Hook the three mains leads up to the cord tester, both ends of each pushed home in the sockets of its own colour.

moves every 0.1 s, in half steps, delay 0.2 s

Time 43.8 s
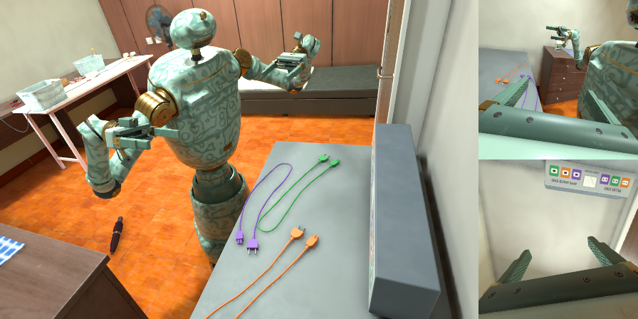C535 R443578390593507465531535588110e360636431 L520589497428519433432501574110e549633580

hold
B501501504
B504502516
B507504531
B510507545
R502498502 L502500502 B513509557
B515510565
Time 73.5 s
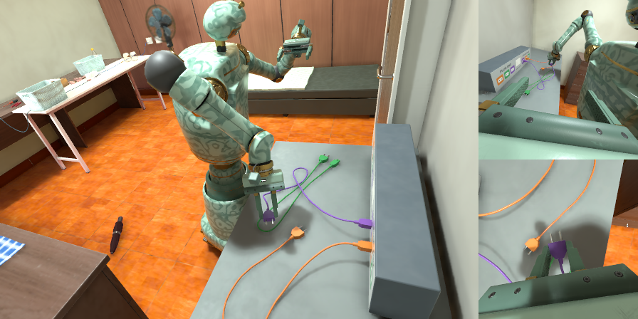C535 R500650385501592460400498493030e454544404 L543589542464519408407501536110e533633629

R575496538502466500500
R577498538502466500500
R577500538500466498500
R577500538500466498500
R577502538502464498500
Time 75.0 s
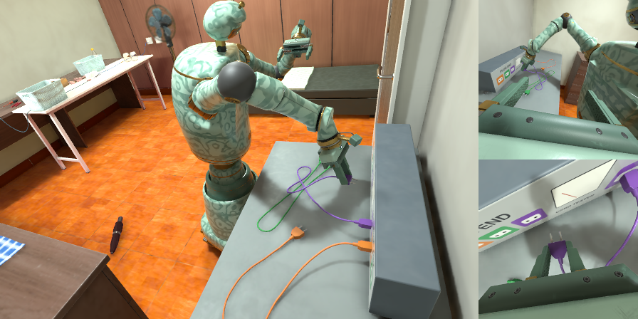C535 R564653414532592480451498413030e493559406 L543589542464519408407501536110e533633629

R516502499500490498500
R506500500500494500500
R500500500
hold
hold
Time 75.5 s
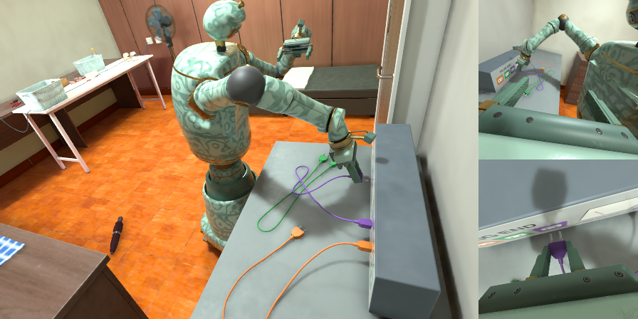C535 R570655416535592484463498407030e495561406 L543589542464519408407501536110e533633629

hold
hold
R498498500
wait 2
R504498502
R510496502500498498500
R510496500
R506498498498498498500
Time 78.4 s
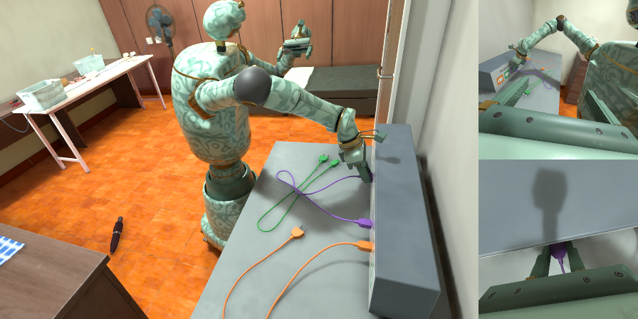C535 R577654414536592484464498407030e499562408 L544590542464519408407501536110e533633629

R496498502500500500515
hold
hold
hold
R498496500
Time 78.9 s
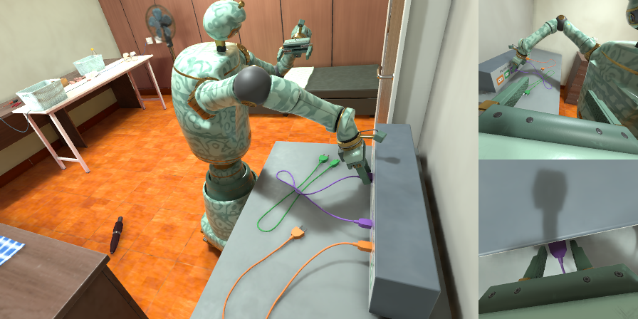C535 R577654414536592484464498407045e499562408 L543589542464519408407501536110e533633629

R492476504500496500500
R486456508500492500500
R483448517500482500500
R481450525500474500491
R479460537502468500500
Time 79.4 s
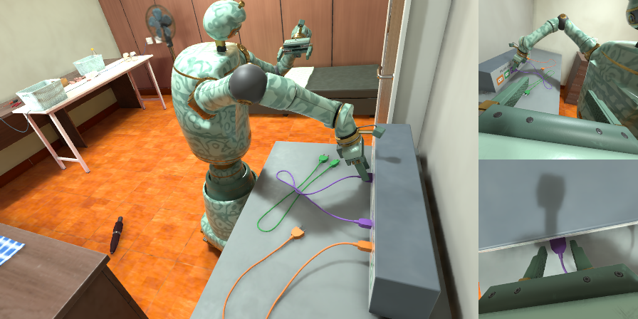C535 R575648415537592486468498405045e494558406 L543589542464519408407501537110e533633629

R477472547502466500500e469502483
R478486553500466498500e482506489
R480498557500466498500e490506492
R482510557500464500500e498514492
R482520555502464500500e504516494
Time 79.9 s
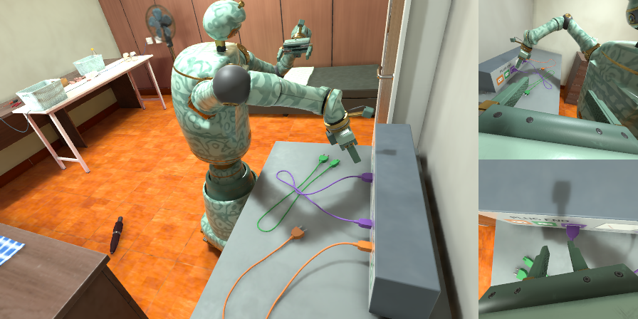C535 R569640427540592498499498400036e487558403 L543589542464519409407501536110e533633629

R484526553502466500500e510516498
R486528552500466498500
R488532550500464498500
R487534546502464500500
R487536544502468500500
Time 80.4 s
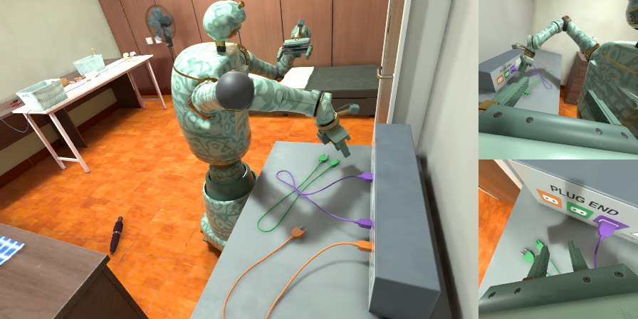C535 R566647442539591512532499405036e490563402 L543589542464519408407501536110e533633629

R489538542502470498500
R493534532502474498500
R497526520500482500500
R496516510500490500500
R496508504500494500500
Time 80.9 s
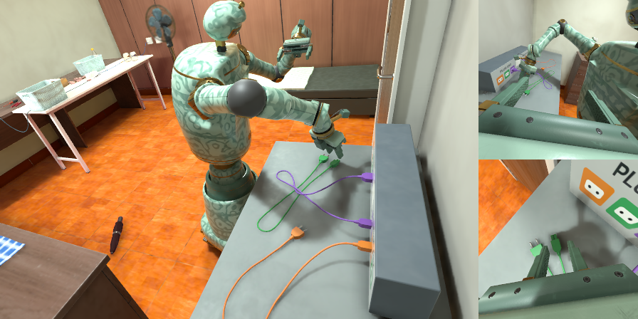C535 R563657453534591523558499418036e496568403 L543589542464519408407501536110e533633629

R498502500
hold
hold
R500518502500498498500
R502536504
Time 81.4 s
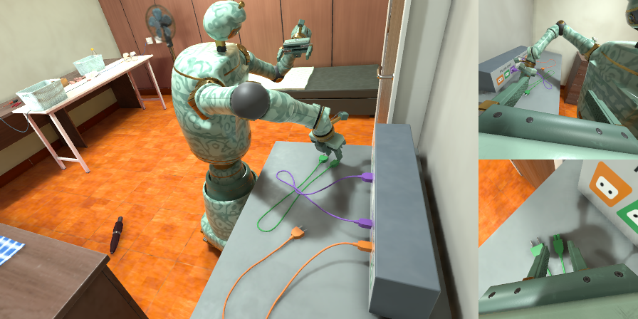C535 R563659454533591525561499421036e496569403 L543589542464519408407501536110e533633629

R502540504e514526502
R500534500
R500522500
R500512500
hold
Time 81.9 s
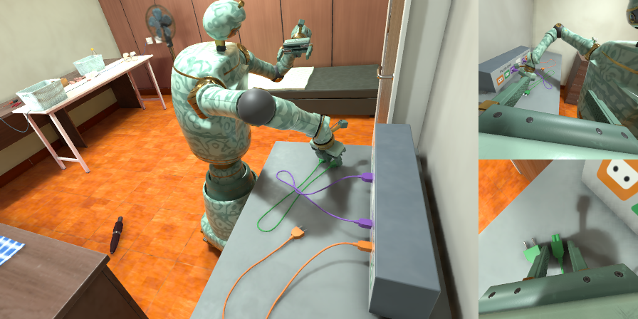C535 R563668454533591525562499421036e500574404 L543589542464519409407501537110e533633630

hold
R498498500500500500464
hold
hold
hold
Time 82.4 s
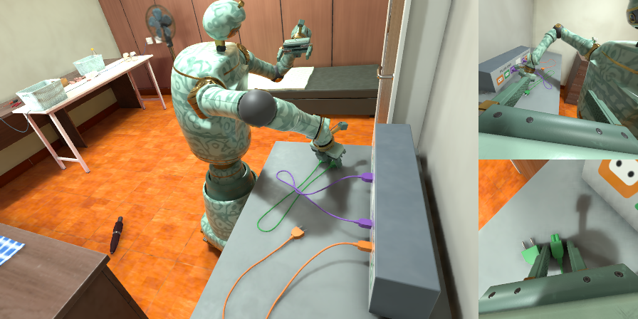C535 R563669454533591525562499421019e500575404 L543589542464519408407501536110e533633630

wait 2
R498476494500502500500
R496454486500508500500
R489440466500514500500
R482436445500520500500
R478440425500522500500
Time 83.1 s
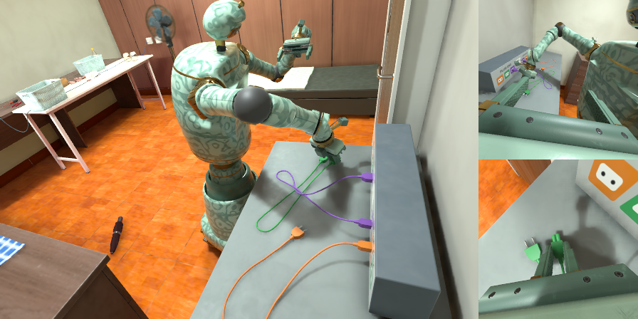C535 R562660450535591523557499418019e494570402 L543589542464519408407501536110e533633630

R475448413500522500500e413504465
R475456407500522500500
R475464403500522502500
R475470399500522502500
R473476397500522500500
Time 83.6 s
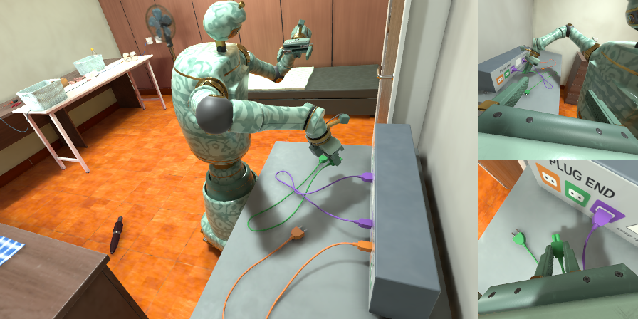C535 R556646427539591516539499408019e471571393 L543589542464519408407501536110e533633629

R473480397498522500500
R475484395498524500500
R475488393498524502500
R475490393498522502500
R476494391498522500500
